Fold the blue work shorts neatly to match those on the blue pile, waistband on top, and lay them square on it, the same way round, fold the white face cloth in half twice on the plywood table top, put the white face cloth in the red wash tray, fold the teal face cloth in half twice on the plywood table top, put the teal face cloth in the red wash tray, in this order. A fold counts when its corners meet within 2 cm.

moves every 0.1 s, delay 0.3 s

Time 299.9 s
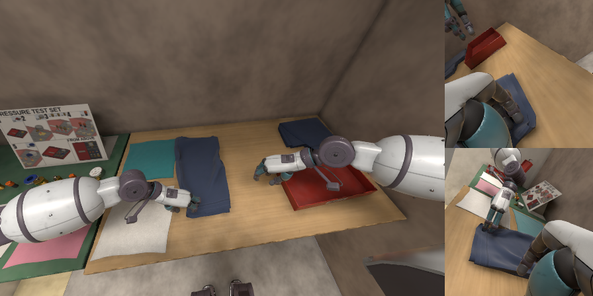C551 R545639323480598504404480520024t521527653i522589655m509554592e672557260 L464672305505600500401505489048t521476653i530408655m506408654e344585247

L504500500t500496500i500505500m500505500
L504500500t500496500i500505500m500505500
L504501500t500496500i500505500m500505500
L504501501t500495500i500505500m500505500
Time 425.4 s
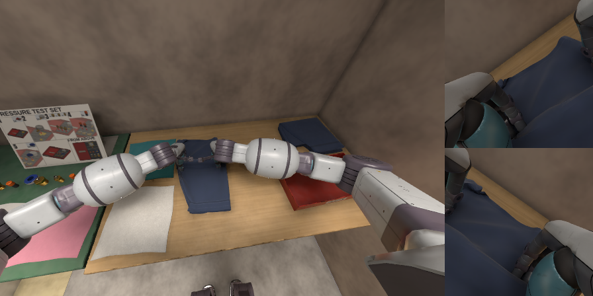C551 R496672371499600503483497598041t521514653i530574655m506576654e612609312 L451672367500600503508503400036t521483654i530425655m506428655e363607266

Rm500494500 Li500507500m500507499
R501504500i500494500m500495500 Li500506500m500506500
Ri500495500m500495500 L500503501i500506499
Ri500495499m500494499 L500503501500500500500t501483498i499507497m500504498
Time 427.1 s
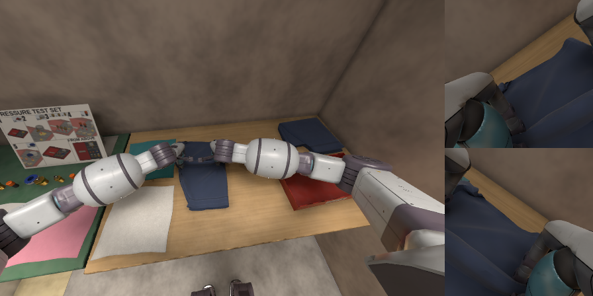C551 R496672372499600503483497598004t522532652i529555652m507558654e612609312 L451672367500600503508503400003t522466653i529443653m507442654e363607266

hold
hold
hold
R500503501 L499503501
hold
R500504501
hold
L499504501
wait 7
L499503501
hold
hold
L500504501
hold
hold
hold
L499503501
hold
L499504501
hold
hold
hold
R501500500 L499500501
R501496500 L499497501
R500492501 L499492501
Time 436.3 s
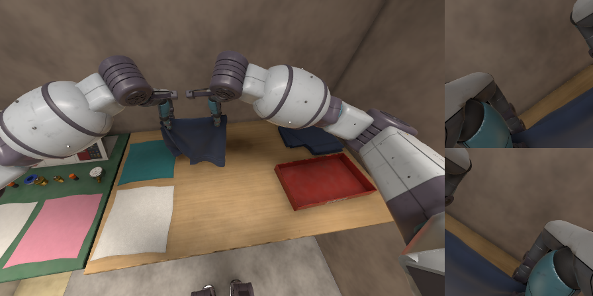C551 R497601372500600503483497599004t522533652i529556653m507558654e611580328 L453601367500600504506504400003t522465653i529443653m506442654e359581281

hold
hold
hold
hold
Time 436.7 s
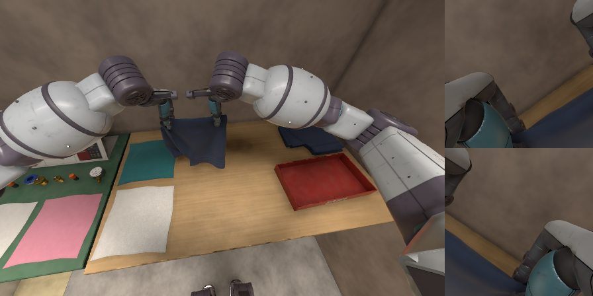C551 R497601372500600503483497599004t522533652i529556653m507558654e611580328 L453601367500600504506504400003t522465653i529443653m506442654e359581281

hold
hold
hold
hold
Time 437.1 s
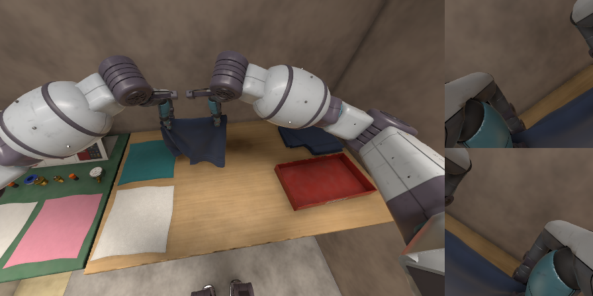C551 R497601372500600503483497599004t522533652i529556653m507558654e611580328 L453601367500600504506504400003t522465653i529443653m506442654e359581281

hold
hold
hold
hold
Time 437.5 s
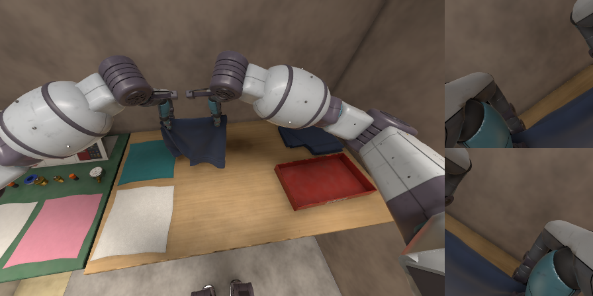C551 R497601372500600503483497599004t522533652i529556653m507558654e611580328 L453601367500600504506504400003t522465653i529443653m506442654e359581281

hold
hold
hold
hold
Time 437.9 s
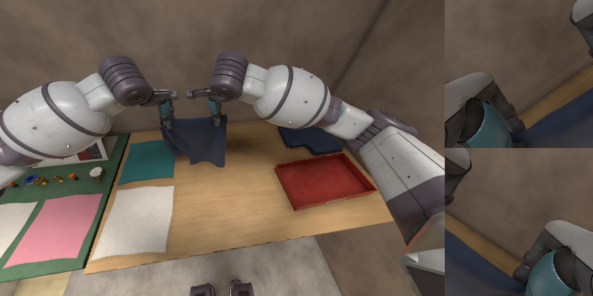C551 R497601372500600503483497599004t522533652i529556653m507558654e611580328 L453601367500600504506504400003t522465653i529443653m506442654e359581281

hold
hold
B503500494
B509499479
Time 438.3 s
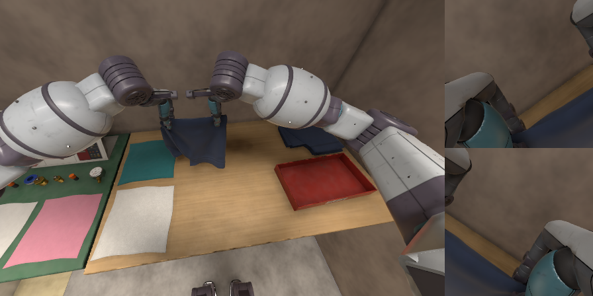C551 R497601372500600503483497599004t522533652i529556653m507558654e611580328 L453601367500600504506504400003t522465653i529443653m506442654e359581281

B516497461
B522495446
B525494438
B526495436
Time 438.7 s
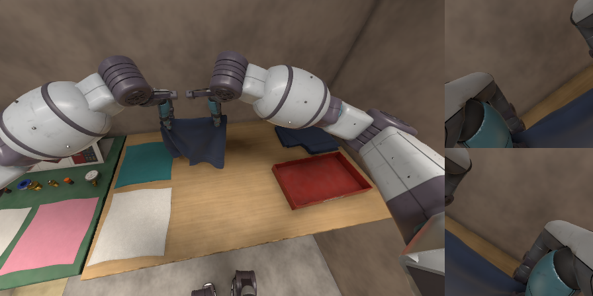C550 R497601372500600504483496599004t522533652i529556653m507558654e610580330 L453601368500600504506504400003t522465653i529443653m506442654e358581279

Rm500492495 B524496442
L499498497t502470490 B519496453
B512497470
B504499488
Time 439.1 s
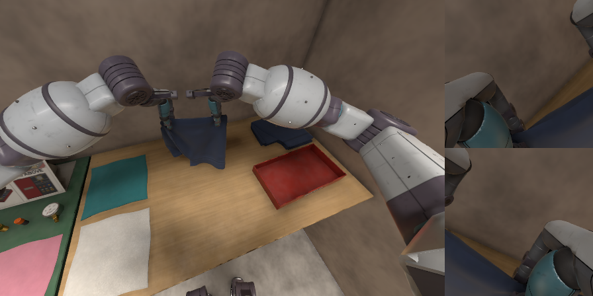C551 R497602372499600503483497599004t522533652i529556653m507558654e608580328 L453602367500600503506503400003t522465653i529443653m506442654e357581275

hold
hold
hold
hold
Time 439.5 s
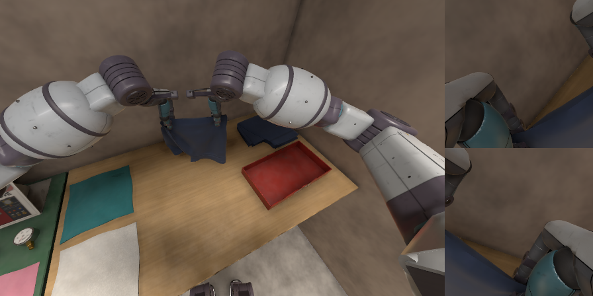C551 R497602372499600503483497599004t521533652i529556653m507558654e611580327 L453602367499600503506503400003t523465653i529443653m506442654e358581281

hold
hold
hold
hold
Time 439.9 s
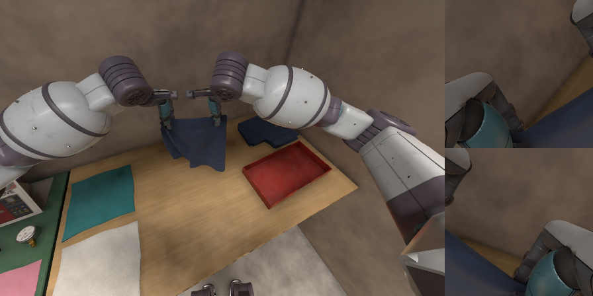C551 R497601372500600503483497599004t521533652i529556653m507558654e612580328 L453601367500600504506504400003t523465653i529443653m506442654e359581281

hold
hold
hold
hold
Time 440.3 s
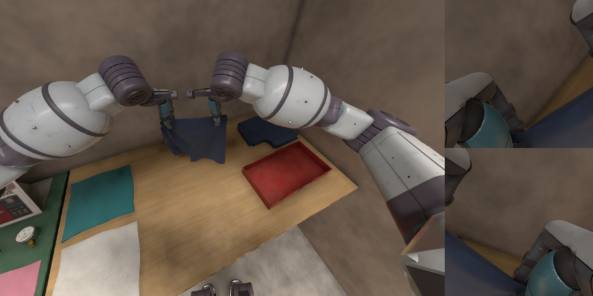C551 R497601372500600503483497599004t521533652i529556653m507558654e612580328 L453601367500600504506504400003t523465653i529443653m506442654e359581281

hold
hold
hold
hold
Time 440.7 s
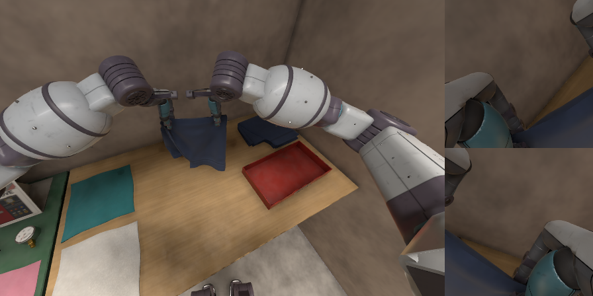C551 R497601372500600503483497599004t521533652i529556653m507558654e611580328 L453601367500600504506504400003t523465653i529443653m506442654e359581281

hold
hold
hold
hold
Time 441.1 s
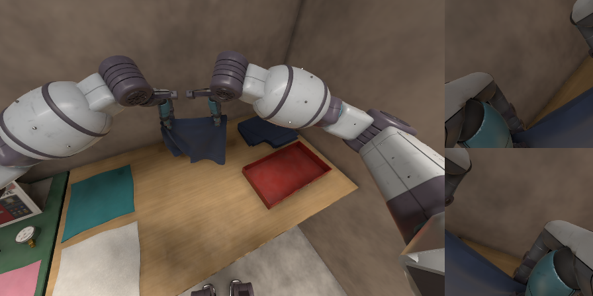C551 R497601372500600503483497599004t521533652i529556653m507558654e611580328 L453601367500600504506504400003t523465653i529443653m506442654e359581281

hold
hold
hold
hold
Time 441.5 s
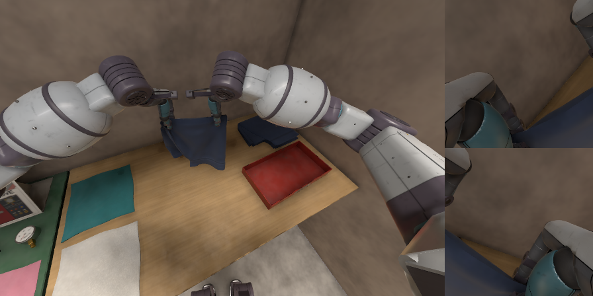C551 R497601372500600503483497599004t521533652i529556653m507558654e611580328 L453601367500600504506504400003t523465653i529443653m506442654e359581281

hold
hold
hold
hold
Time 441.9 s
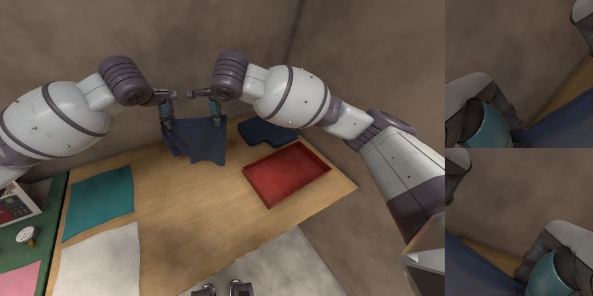C551 R497601372500600503483497599004t521533652i529556653m507558654e611580328 L453601367500600504506504400003t523465653i529443653m506442654e359581281

hold
hold
hold
hold
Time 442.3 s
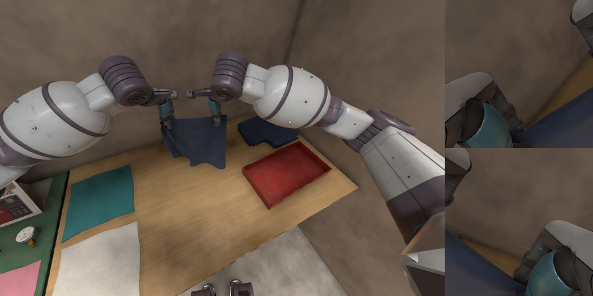C551 R497601372500600503483497599004t521533652i529556653m507558654e611580328 L453601367500600504506504400003t523465653i529443653m506442654e359581281

hold
hold
hold
hold
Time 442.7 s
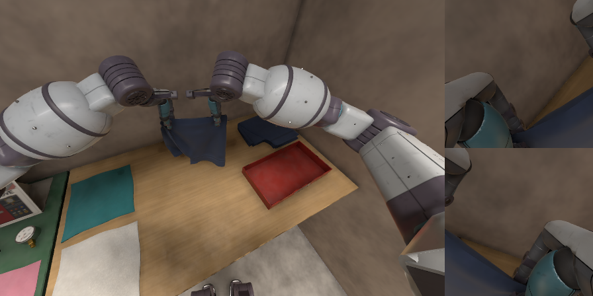C551 R497601372500600503483497599004t521533652i529556653m507558654e611580328 L453601367500600504506504400003t523465653i529443653m506442654e359581281

hold
hold
hold
hold
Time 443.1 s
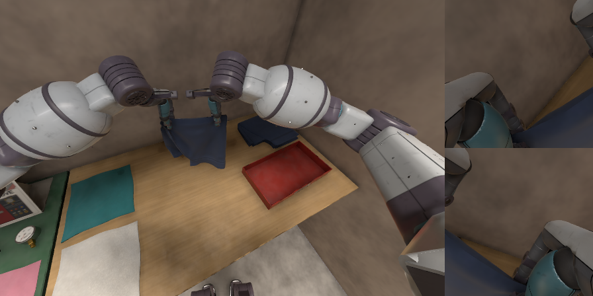C551 R497601372500600503483497599004t521533652i529556653m507558654e611580328 L453601367500600504506504400003t523465653i529443653m506442654e359581281

hold
hold
hold
hold
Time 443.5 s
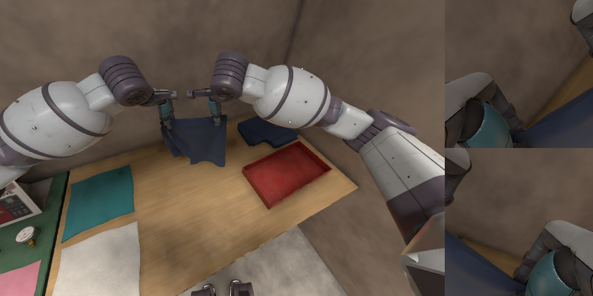C551 R497601372500600503483497599004t521533652i529556653m507558654e611580328 L453601367500600504506504400003t523465653i529443653m506442654e359581281

hold
R504499503 L505499502
R509498506 L510499504
R516498511 L516498507
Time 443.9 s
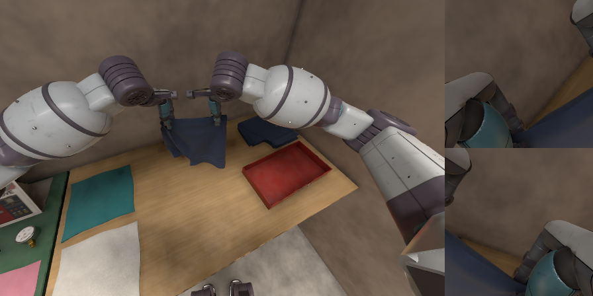C551 R497601372500600503483497599004t521533652i529556653m507558654e611580328 L453601367500600504506504400003t523465653i529443653m506442654e359581281

R521498514 L521497509
R524498516500499500500 L525497510500499500500
R525497517 L527497511
R527497517 L528498512
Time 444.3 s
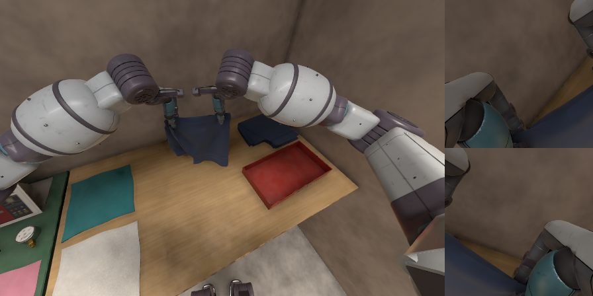C551 R502601375500600503483497599004t521533652i529556653m507558654e615580327 L458601369500600504506504400003t523465653i529443653m506442654e362582285

R527497517e521492488 L528498511e524500524
R527498517e521492488 L528497511e524499523
R527497517500499501500e519493488 L528496511500499500500e525499522
R527497517e518495488 L529498511e526500521
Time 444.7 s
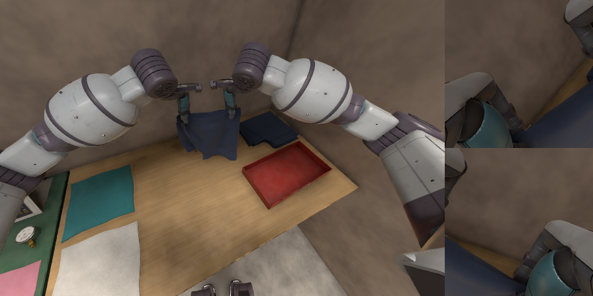C551 R513600383500600503482497598004t521533652i529556653m507558654e622578322 L469600374500600503507503400003t523465653i529443653m506442654e371584295

R527497517e516494488 L529498511e525499520
R527498517 L529498511
R527498516 L529499511
R528498516 L529499511501499500500
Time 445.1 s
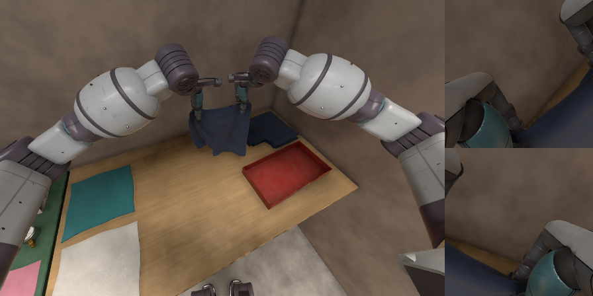C551 R524599390499600503481497598004t521533652i529556653m507558654e630575317 L481599379500600503508503400003t523465653i529443653m506442654e382584304

R527498516501499500500 L529498511
R528499516 L529498511
R528499515 L529499511500500500500e526496515
R528499515500500500500 L529500511e526495515
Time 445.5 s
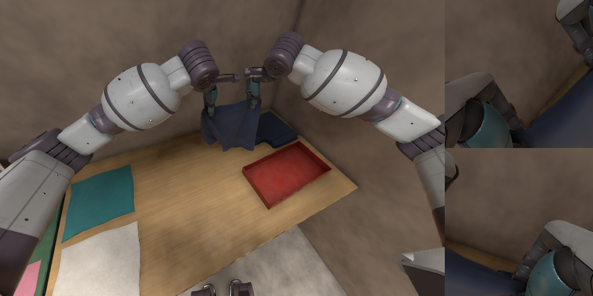C551 R536598397499600503481497598004t521533652i529556653m507558654e637573312 L494599384500600503509504400003t523465653i529443653m506442654e393584312

R527499515 L529499511500499500500e526496514
R528499515500499500500 L529499511e527497513
R528498515 L529499511e527497511
R528499515 L530500510e528497510
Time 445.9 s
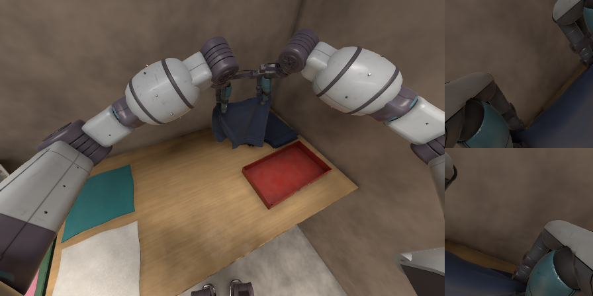C551 R548598404500600503480497598004t522533652i529556653m507558654e642571308 L506598389499600503509503400003t523465653i529443653m506442654e405583319

R528500514 L530500510e528497510
R528499514 L530499510e528496509
R529500515500499500500 L530500510500499500500e529496509
R529498515 L530499510e529495508
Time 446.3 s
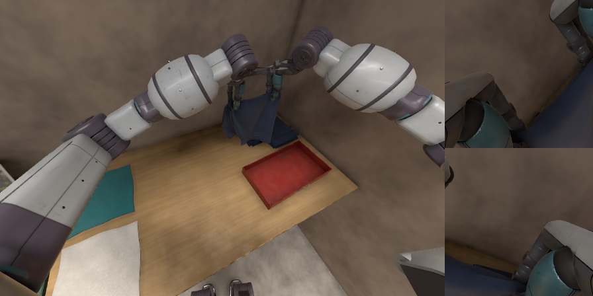C551 R560598410500600503479497598004t522533652i529556653m507558654e645570305 L519598393499600503510503401003t523465653i529443653m506442654e417581324

R529499514 L530500510e529496507
R528498514 L530499510501499500500e529495506
R528499514501499500500 L530499510e529494505
R528500514 L531500510e529494505
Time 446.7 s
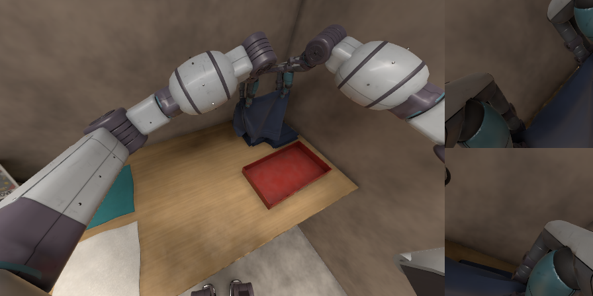C551 R572598416500600503478497598004t522533652i529556653m507558654e648568302 L532598398499600503511503401003t523465653i529443653m506442654e430579328

R528500514 L531499510e529494504
R527500512 L528500509e527493503
R524498511 L525499508e521487503
R518498508 L520499505501499499500e515484504
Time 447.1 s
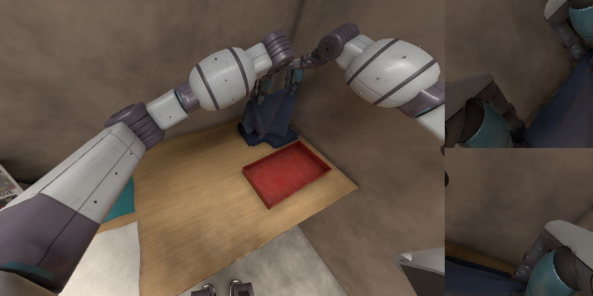C551 R584598422500600503477497597004t522533652i529556653m507558654e650567300 L545598402499600503512503401003t522465653i529443653m506442654e443576330

R512499506 L514499503e509486503
R506499503 L506500502e504493502
hold
R499500499500499500500
